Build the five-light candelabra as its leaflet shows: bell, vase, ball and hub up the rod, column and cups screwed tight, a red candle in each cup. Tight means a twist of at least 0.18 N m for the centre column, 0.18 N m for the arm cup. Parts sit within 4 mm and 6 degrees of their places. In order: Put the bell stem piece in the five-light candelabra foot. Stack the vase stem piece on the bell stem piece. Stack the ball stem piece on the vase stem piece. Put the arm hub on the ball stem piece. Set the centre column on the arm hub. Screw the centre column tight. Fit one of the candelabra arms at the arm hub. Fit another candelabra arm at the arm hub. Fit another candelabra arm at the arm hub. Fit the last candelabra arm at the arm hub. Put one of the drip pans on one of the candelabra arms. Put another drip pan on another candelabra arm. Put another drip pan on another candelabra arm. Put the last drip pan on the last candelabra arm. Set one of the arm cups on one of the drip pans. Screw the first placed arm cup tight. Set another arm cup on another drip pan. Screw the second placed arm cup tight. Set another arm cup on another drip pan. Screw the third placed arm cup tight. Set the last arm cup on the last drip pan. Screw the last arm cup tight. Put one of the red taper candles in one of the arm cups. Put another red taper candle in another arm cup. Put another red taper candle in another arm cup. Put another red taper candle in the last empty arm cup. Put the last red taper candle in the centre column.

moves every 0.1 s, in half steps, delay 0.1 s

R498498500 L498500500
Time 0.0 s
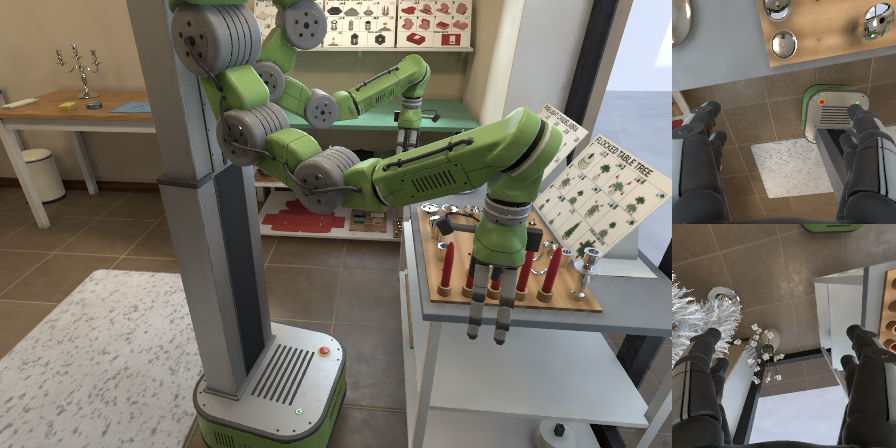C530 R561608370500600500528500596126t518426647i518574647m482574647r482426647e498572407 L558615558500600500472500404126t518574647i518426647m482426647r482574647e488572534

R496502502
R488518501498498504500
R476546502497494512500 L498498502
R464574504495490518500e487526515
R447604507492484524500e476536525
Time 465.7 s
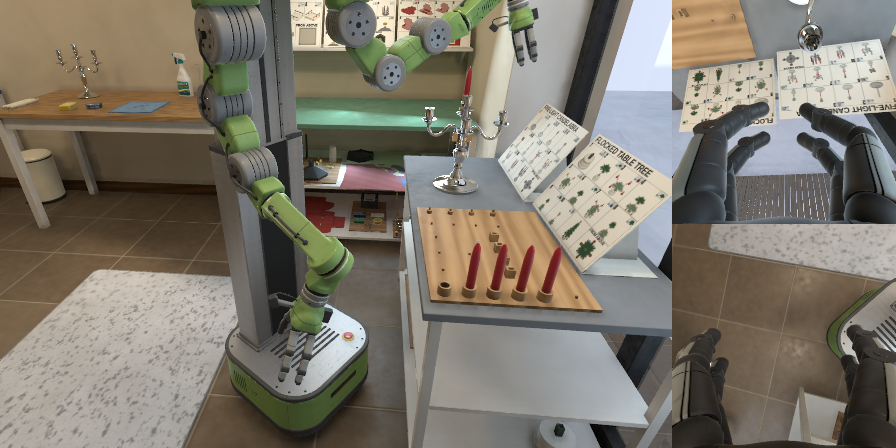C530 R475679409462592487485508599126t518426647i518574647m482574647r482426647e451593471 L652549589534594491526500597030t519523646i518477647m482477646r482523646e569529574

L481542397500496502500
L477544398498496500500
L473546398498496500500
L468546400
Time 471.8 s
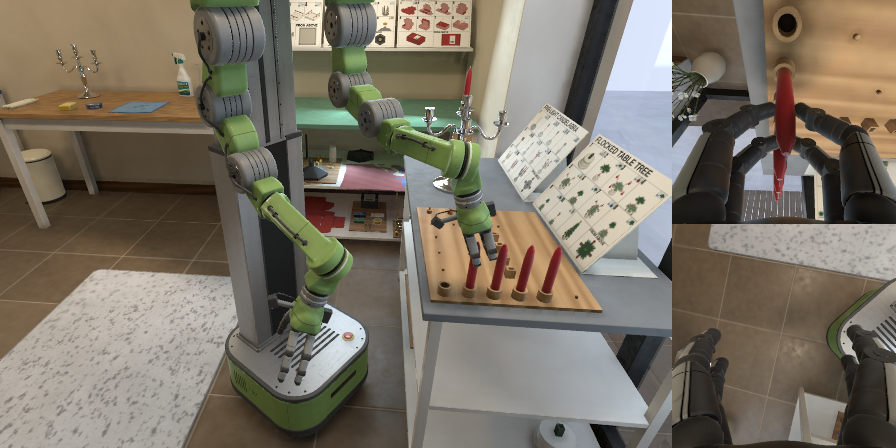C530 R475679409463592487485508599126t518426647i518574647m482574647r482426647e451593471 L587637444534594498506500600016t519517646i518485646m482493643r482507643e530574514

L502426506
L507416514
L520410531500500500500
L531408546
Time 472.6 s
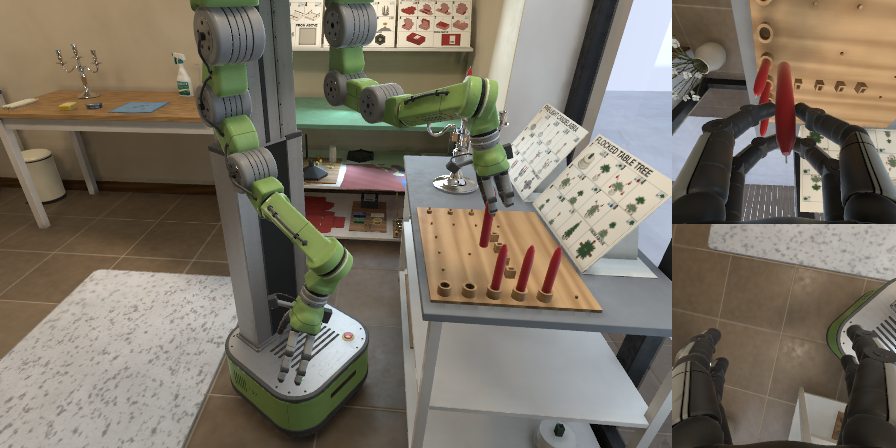C530 R475679409463592487485508599126t518426647i518574647m482574647r482426647e451593471 L596606456534594497507501600016t519517646i518485646m482493643r482507643e532565520

L553438580502498500500
L555442584
L555444584
L555446584
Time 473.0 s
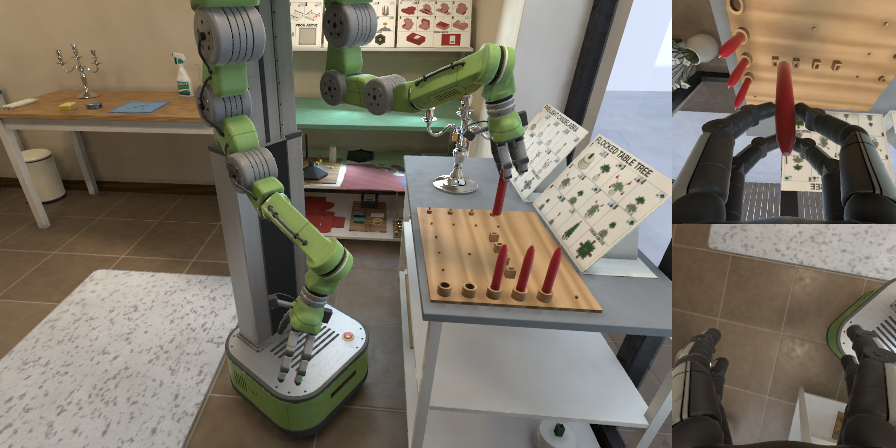C530 R475679409463592487485508599126t518426647i518574647m482574647r482426647e451593471 L607593473534594497506501600016t519517646i518485646m482493643r482507643e535561526

L555448584
L555448586500498500500
L553448586
L550450587
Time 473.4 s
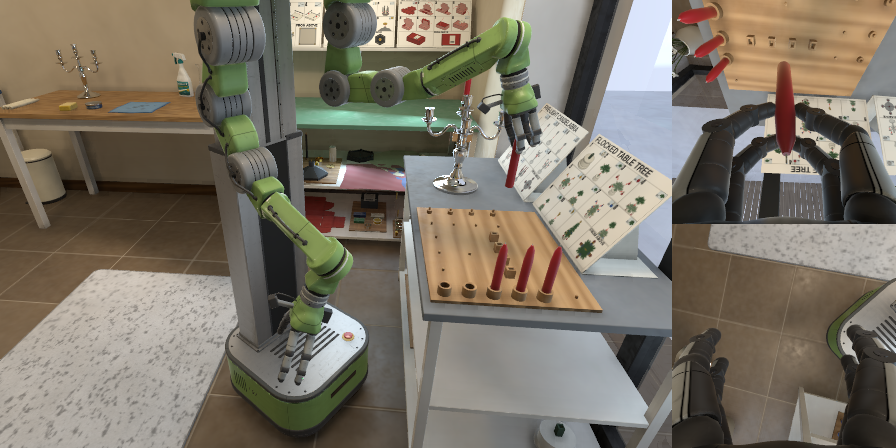C530 R475679409463592487485508599126t518426647i518574647m482574647r482426647e451593471 L619583490534594497506501600016t519517646i518485646m482493643r482507643e540556531

L550452589
L550456591
L548458591
L544462595502498498500
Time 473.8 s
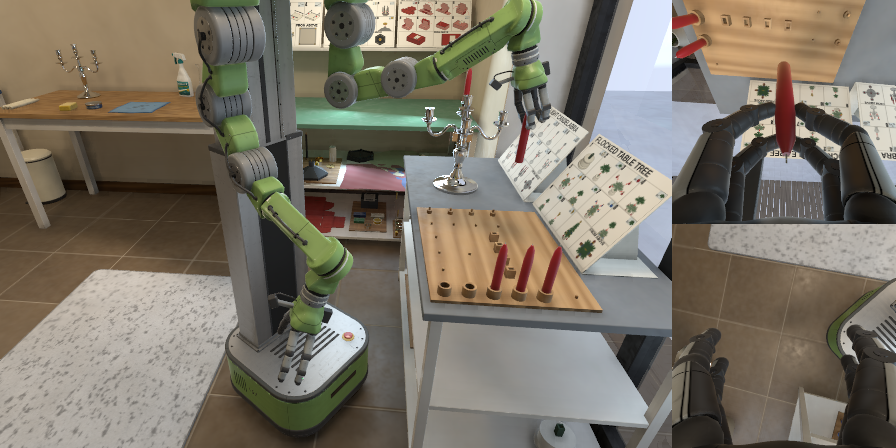C530 R475679409463592487485508599126t518426647i518574647m482574647r482426647e451593471 L630573508533594497505501600016t519517646i518485646m482493643r482507643e547551536

L540466599
L538468601
L535472603
L533474604
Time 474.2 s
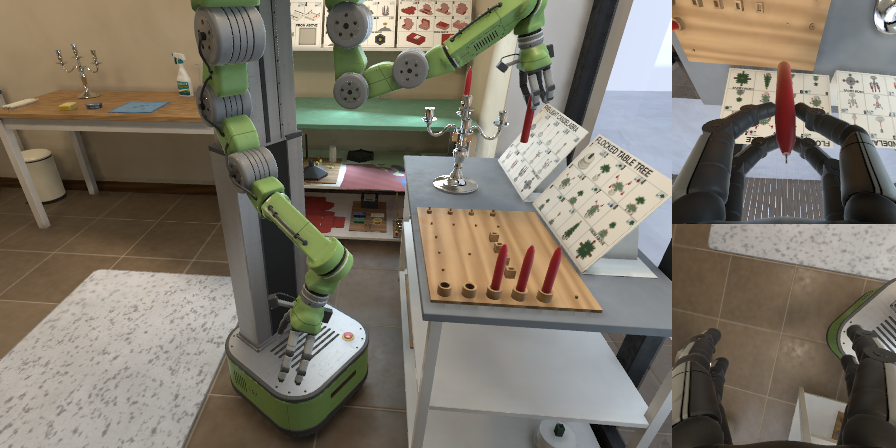C530 R475679409463592487485508599126t518426647i518574647m482574647r482426647e451593471 L639566528534594498505500600016t519517646i518485646m482493643r482507643e553546543

L529478606
L525482606
L523486608500498498500
L521488610
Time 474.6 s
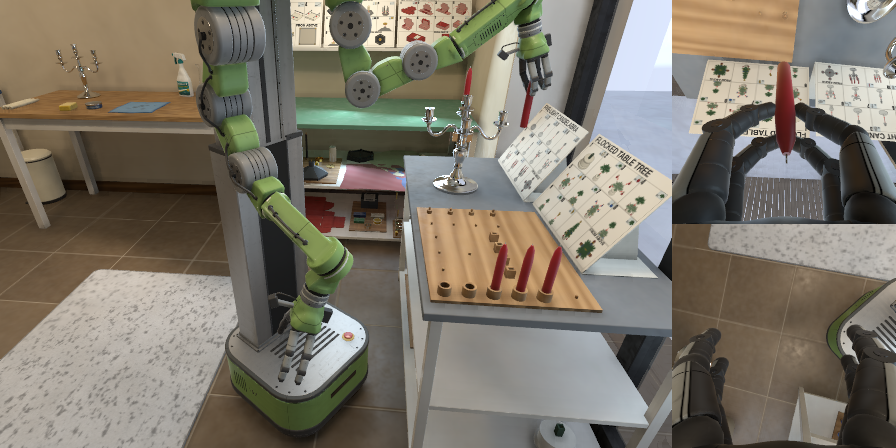C530 R475679409462592487485508599126t518426647i518574647m482574647r482426647e451593471 L646562550534594498505501600016t519517646i518485646m482493643r482507643e559542552

L517490611
L513490611
L511494609502498500500
L511496609
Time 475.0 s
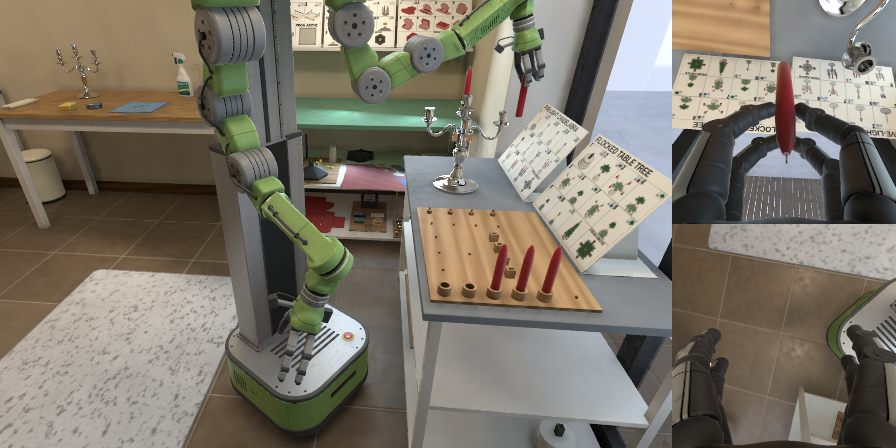C530 R475679409462592487485508599126t518426647i518574647m482574647r482426647e451593471 L651560574534594498504501600016t519517646i518485646m482493643r482507643e564539562

L511496609
L509496607
L506496593
L503498572
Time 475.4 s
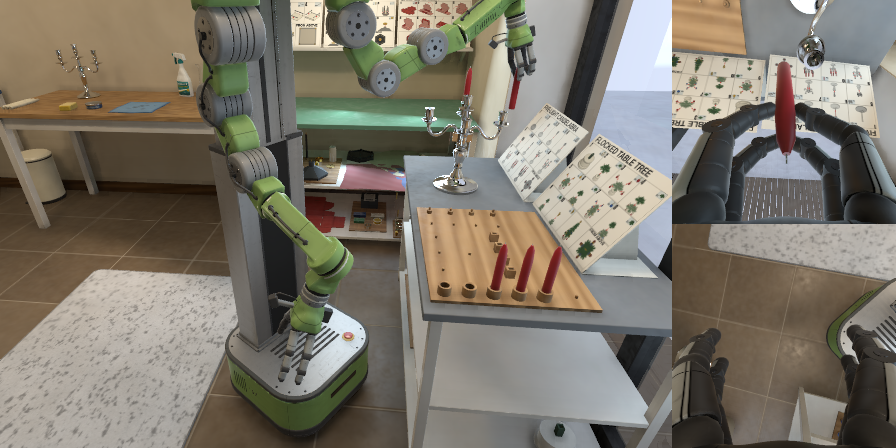C530 R475679409462592487485508599126t518426647i518574647m482574647r482426647e451593471 L654560596533594498504501600016t519517646i518485646m482493643r482507643e568535574

L501498540
hold
hold
hold
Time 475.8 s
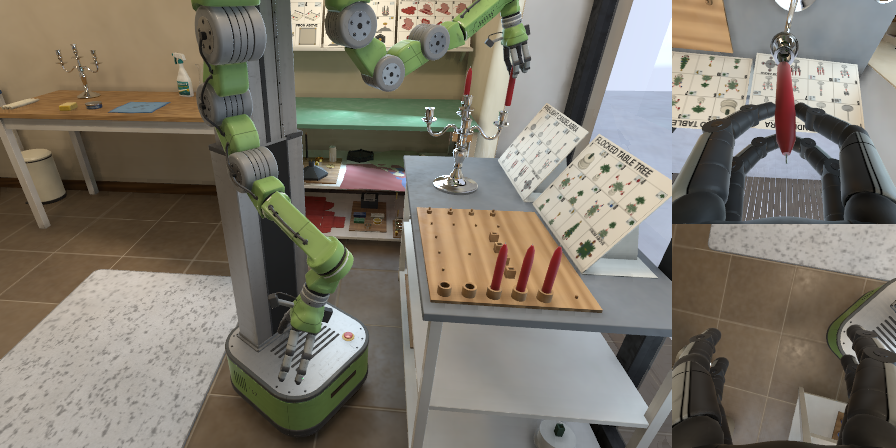C530 R475678409462592487485508599126t518426647i518574647m482574647r482426647e451593471 L655560607533594498504501600016t519517646i518485646m482493643r482507643e570534579

hold
hold
L494498500
hold
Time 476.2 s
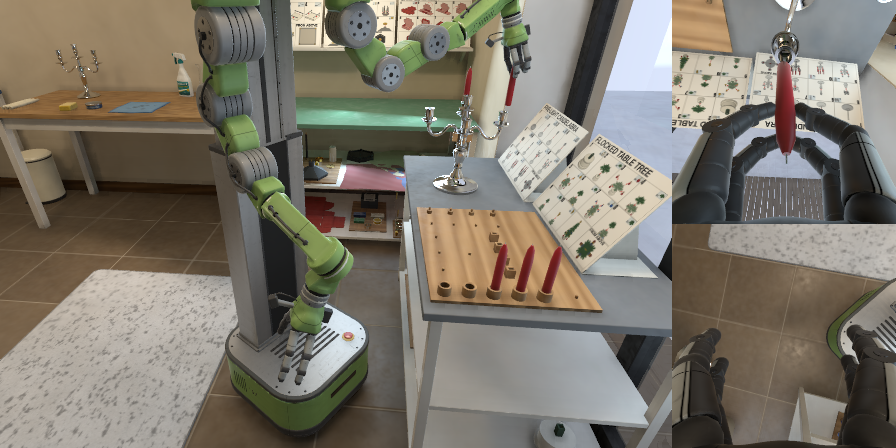C530 R475679409462592487485508599126t518426647i518574647m482574647r482426647e451593471 L655560606534594499503500600016t519517646i518485646m482493643r482507643e570534579

hold
L496496498
hold
hold
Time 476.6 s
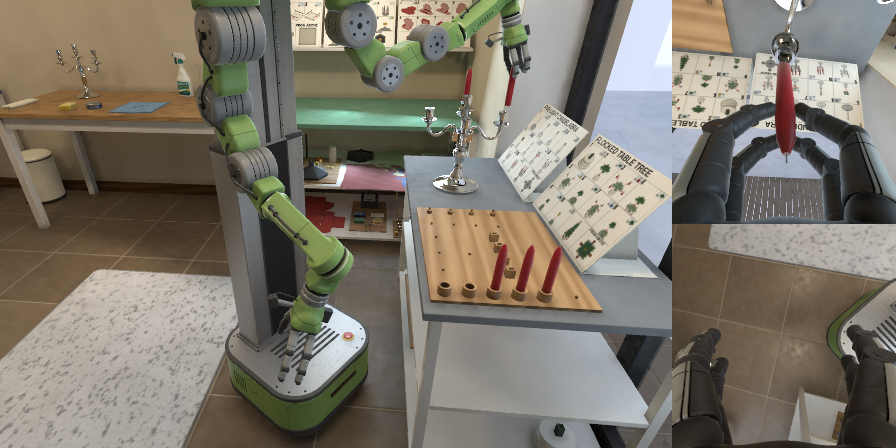C530 R475679409462592487485508599126t518426647i518574647m482574647r482426647e451593471 L654560606534594499503500600016t519517646i518485646m482493643r482507643e570534578

L494508498504500502500
L490518497508500505500
L492522497506500504500
L494516498
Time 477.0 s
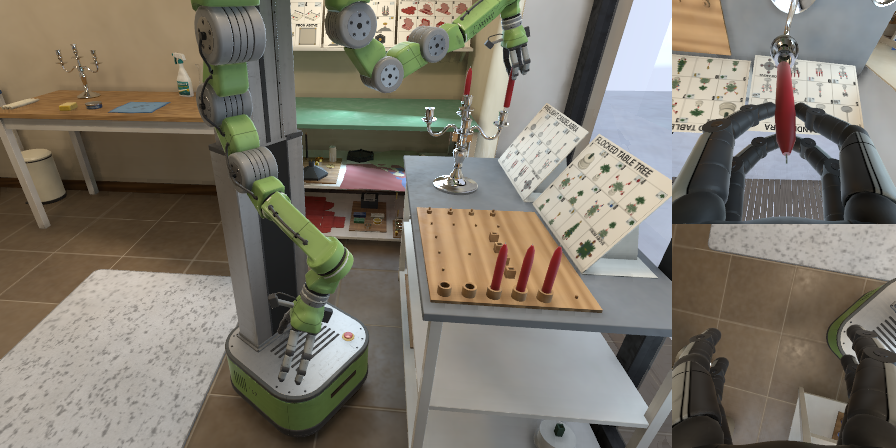C530 R475679409462592487485508599126t518426647i518574647m482574647r482426647e451593471 L654562606532595501503498600016t519517646i518485646m482493643r482507643e570536577

L496508500
hold
hold
hold
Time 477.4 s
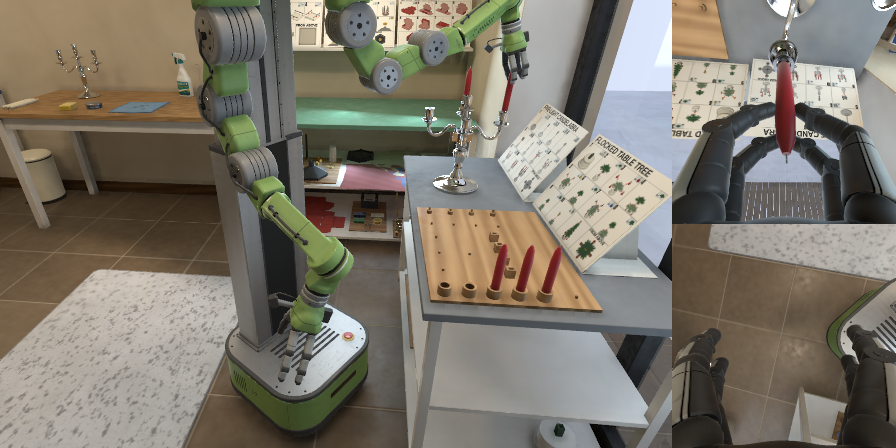C530 R475679409462592487485508599126t518426647i518574647m482574647r482426647e451593471 L654565606531595502504497600016t519517646i518485646m482493643r482507643e569537577

L496498498
L496502498
L496508498
L496514500
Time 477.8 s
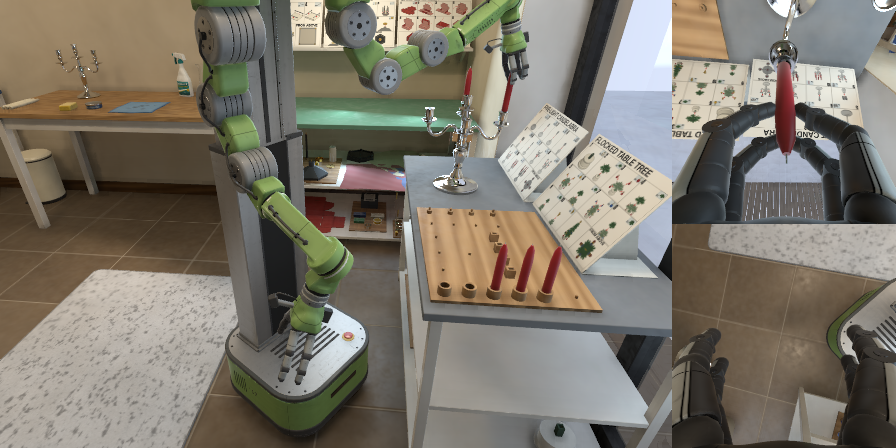C530 R475679409462592487485508599126t518426647i518574647m482574647r482426647e451593471 L653565606531595502503497600016t519517646i518485646m482493643r482507643e569538577

hold
L496502500
hold
hold
hold
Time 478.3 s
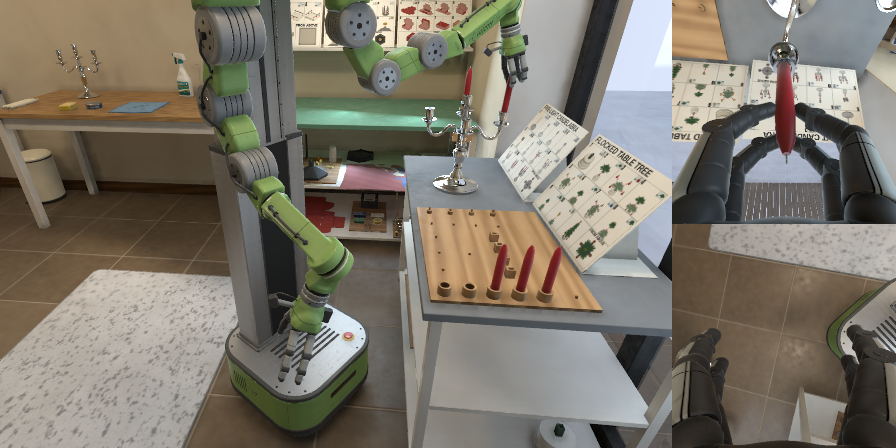C530 R475679409462592487485508599126t518426647i518574647m482574647r482426647e451593471 L653567605531595502503497600016t519517646i518485646m482493643r482507643e569539577

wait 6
Li500512496
L496504500
L496514500
L496520500
L496520500
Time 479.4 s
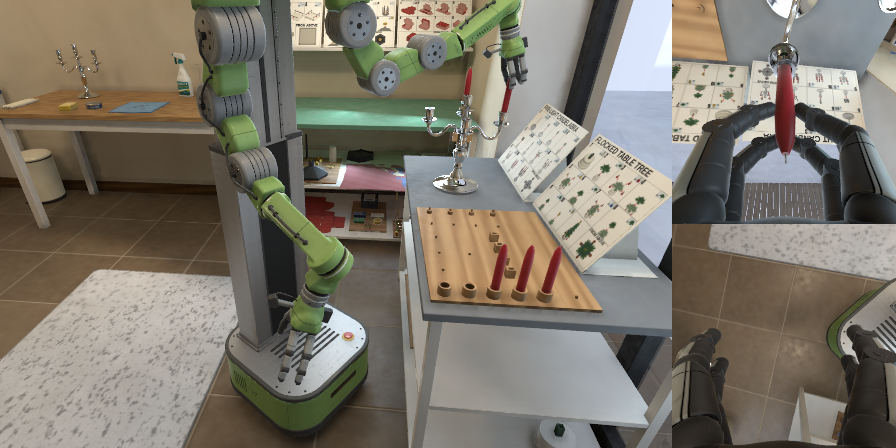C530 R475679409462592487485508599126t518426647i518574647m482574647r482426647e451593471 L653569605531595502503497600016t519517646i518485646m482493643r482507643e569540577

L496514500t500495498i500506498m500502499r500498499
L496506500t500499500i500501500m500501500r500499500
Lt500501500i500499500m500499500r500501500
Lt500502500i500498500m500498500r500502500
Lt500502500i500498500m500497500r500503500
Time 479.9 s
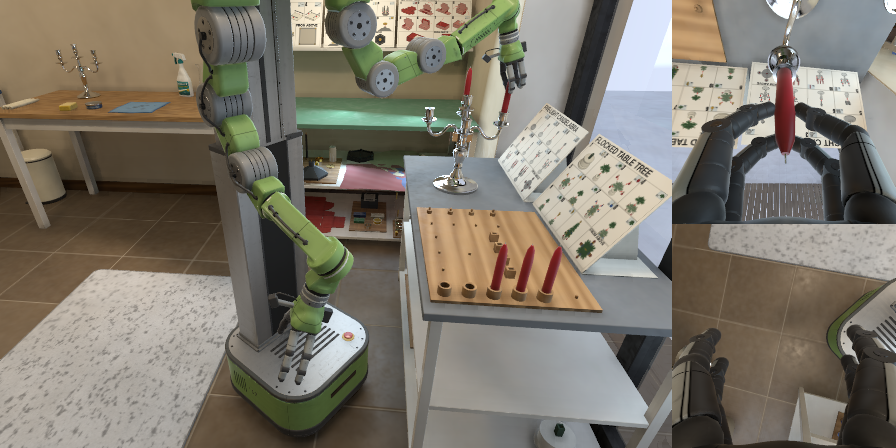C530 R475679409462592487485508599126t518426647i518574647m482574647r482426647e451593471 L653572605531595502503497600019t519518646i518483647m482493643r482507643e568542576

Lt500503500i500497500m500497500r500503500
Lt500505500i500495500m500490502r500510502
Lt500504500i500495500m500489503r500511503
Lm500489503r500511503
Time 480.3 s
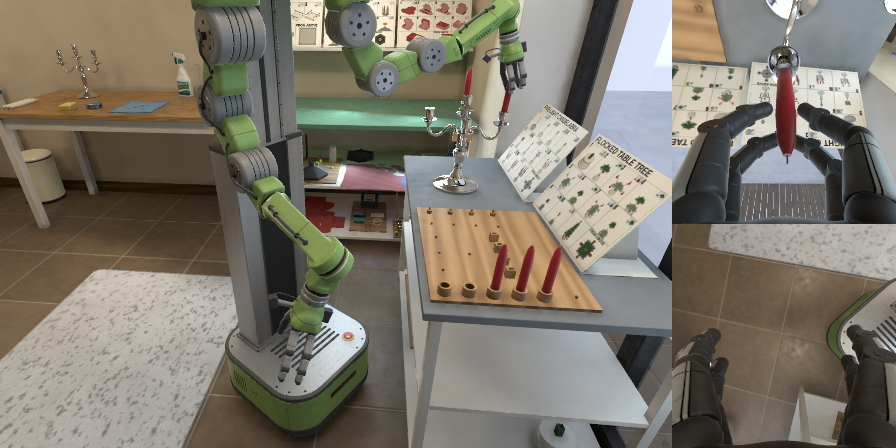C530 R475679409462592487485508599126t518426647i518574647m482574647r482426647e451593471 L653572606531595502503497600027t519522646i518479647m482487644r482513644e568543576

Lm500493502r500507502
Lm500496501r500504501
Lm500497501r500503501
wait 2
L496472500
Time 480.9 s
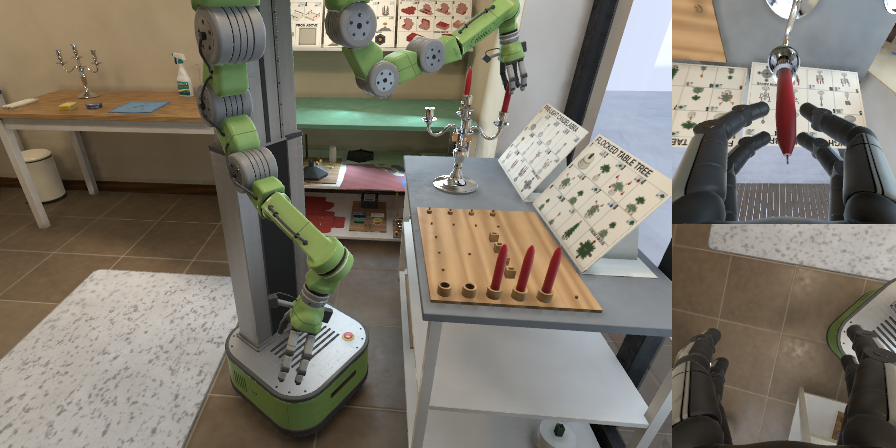C530 R475679409462592487485508599126t518426647i518574647m482574647r482426647e451593471 L653572605531595502503497600031t519523646i518477647m482477647r482523647e568543576

L496446500
L496426500
L496422496
L495416482
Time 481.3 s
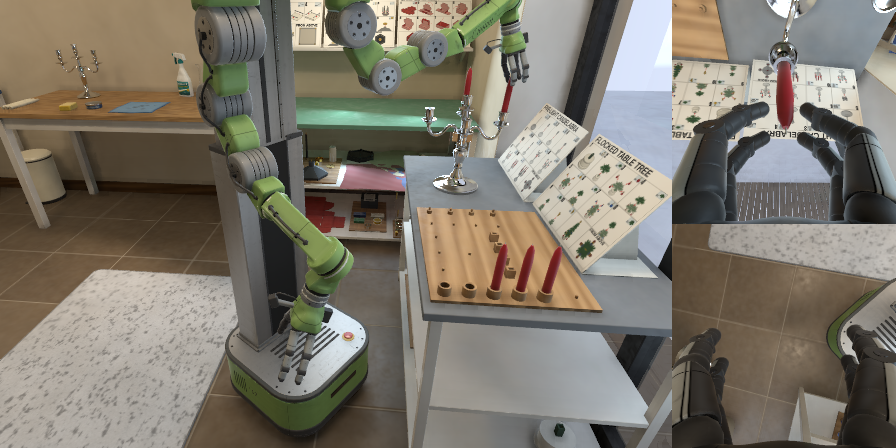C530 R475679409462592487485508599126t518426647i518574647m482574647r482426647e451593471 L653563605531595502503497600031t519523646i518477647m482477647r482523647e569536577

L494416462
L494428433e504464472
L492446411e501480460
L489470395498502500500e491494449
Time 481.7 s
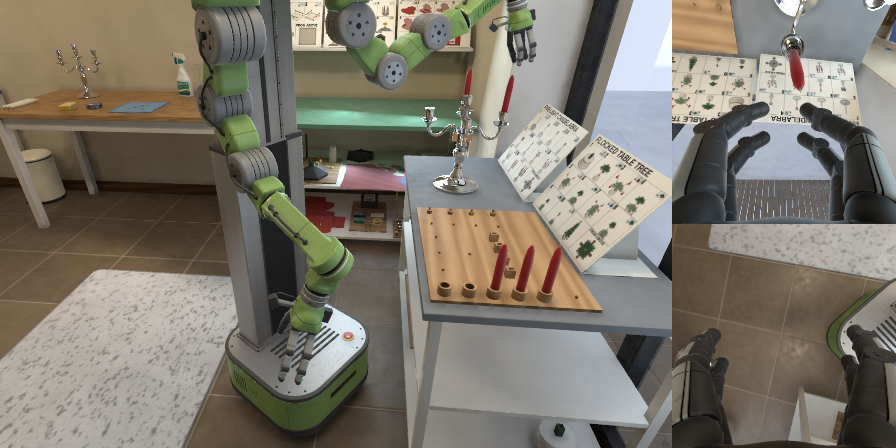C530 R475679409462592487485508599126t518426647i518574647m482574647r482426647e451593471 L653547598532595502503497600031t519523646i518477647m482477647r482523647e570526574

L485490389e483504447
Re500500500 L485512387e484522445
L485526389
L483538393
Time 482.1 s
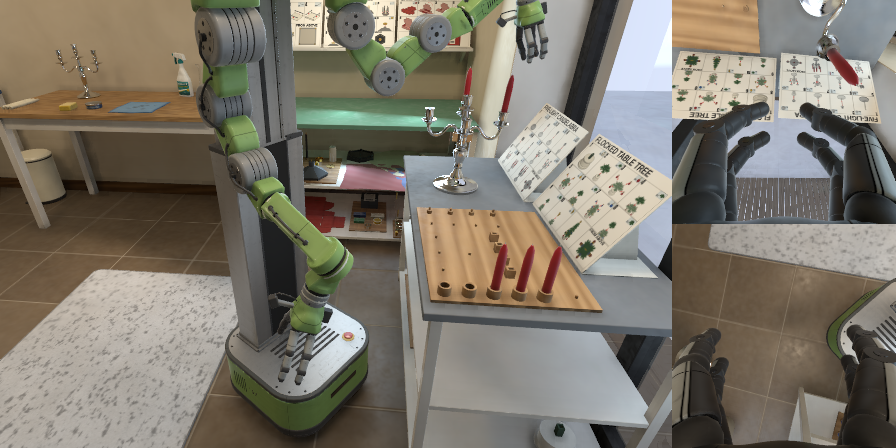C530 R475679409462592487485508599126t518426647i518574647m482574647r482426647e451594471 L651544576532595501504497600031t519523646i518477647m482477647r482523647e567527563

L481546395498502500500
L477548398
L472552400
L468552404
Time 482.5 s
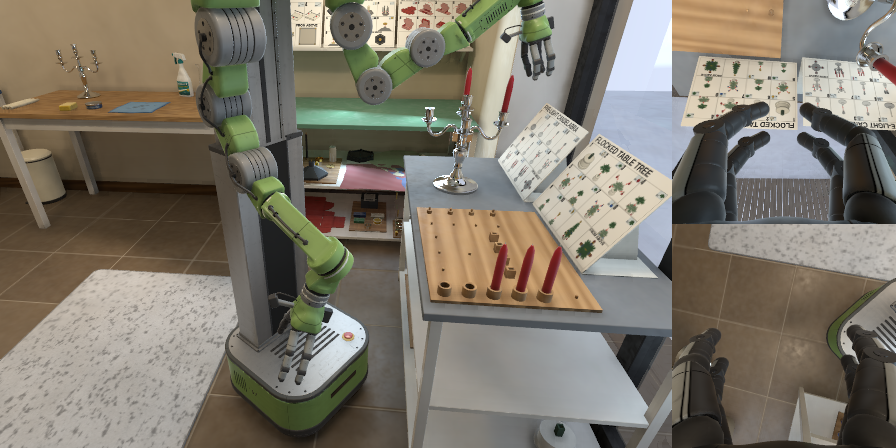C530 R475679409462592487485508599126t518426647i518574647m482574647r482426647e451593471 L647553553533595501505497600031t519523646i518477647m482477647r482523647e562536552

L466554404498502500500
L464552405
L462554407
L462554407
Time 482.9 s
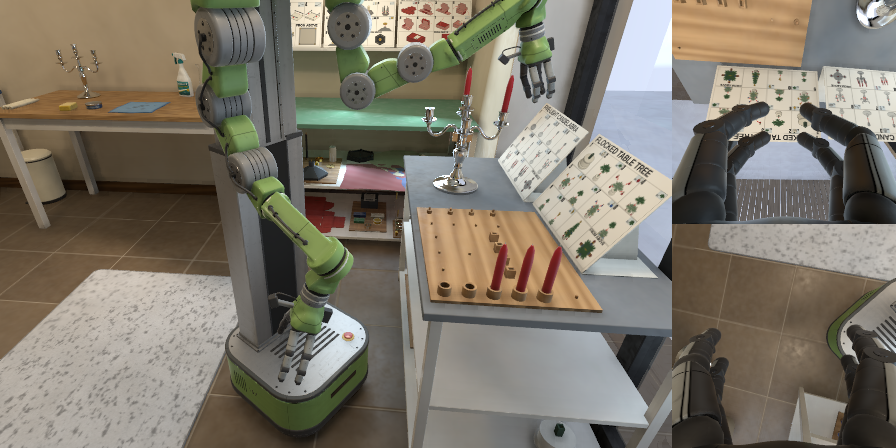C530 R475679409462592487485508599126t518426647i518574647m482574647r482426647e451593471 L641565533533594500505498600031t519523646i518477647m482477647r482523647e554544544

L462554407
L462552405498502500500
L460554405
L460552407
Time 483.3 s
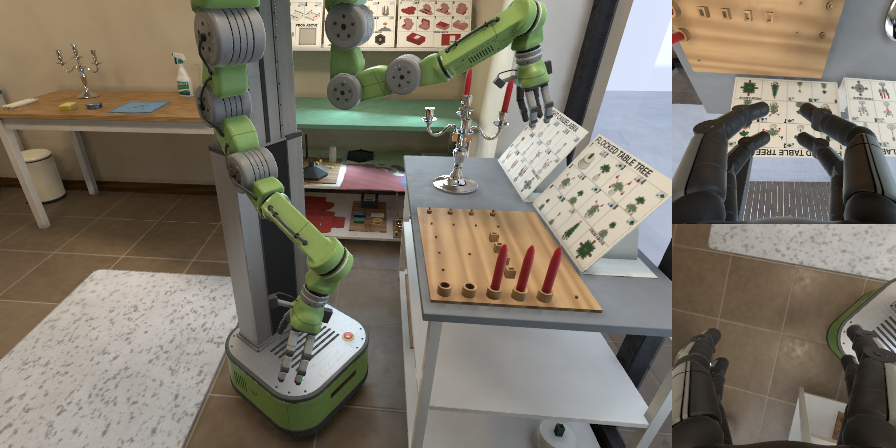C530 R475679409462592487485508599126t518426647i518574647m482574647r482426647e451593471 L633576513533594500506498600031t519523646i518477647m482477647r482523647e548551538

L458554409
L458554409498502500500
L458554409
L458552411
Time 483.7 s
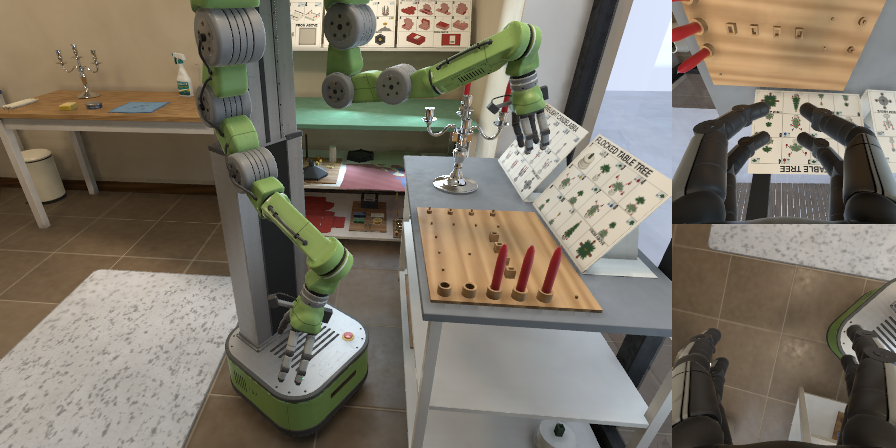C530 R475679409462592487485508599126t518426647i518574647m482574647r482426647e451593471 L625588494533594499506498600031t519523646i518477647m482477647r482523647e543556532

L456552409498502498500
L456552409
L456552409
L458552409
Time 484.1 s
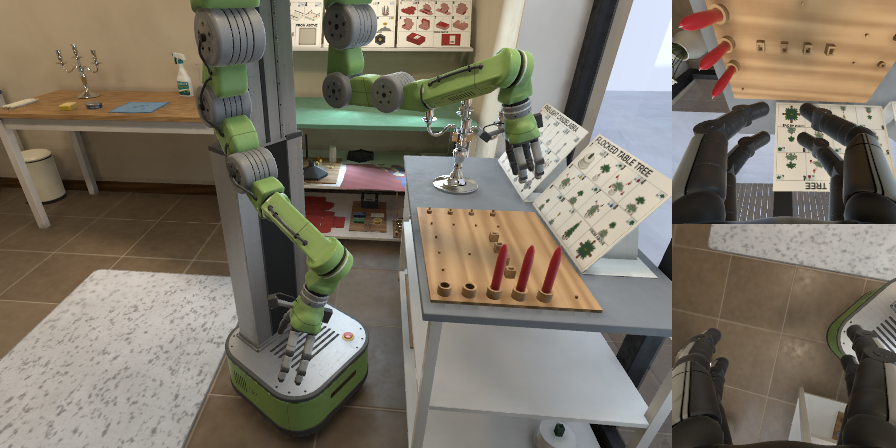C530 R475679409462592487485508599126t518426647i518574647m482574647r482426647e451593471 L616599475534594499507499600031t519523646i518477647m482477647r482523647e539560525

L458552409498502500500
L458552409
L460550413
L465544426
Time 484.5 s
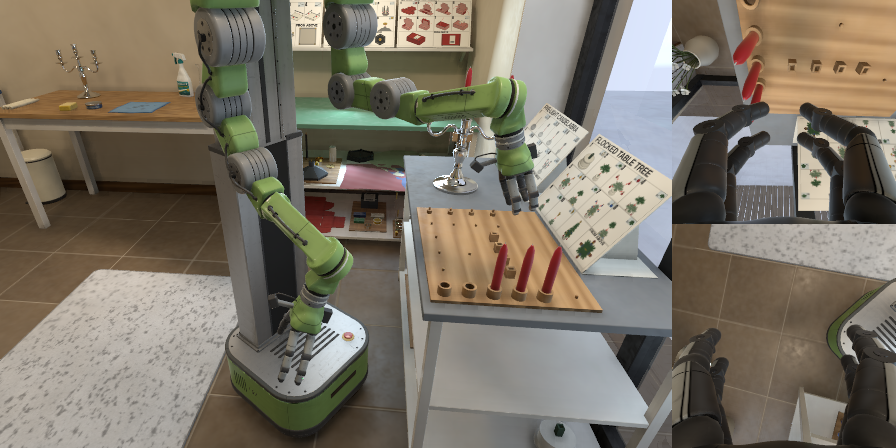C530 R475679409462592487485508599126t518426647i518574647m482574647r482426647e451593471 L608610455534594499508498600031t519523646i518477647m482477647r482523647e539562516

L472534442496502500500
L482518467
hold
hold
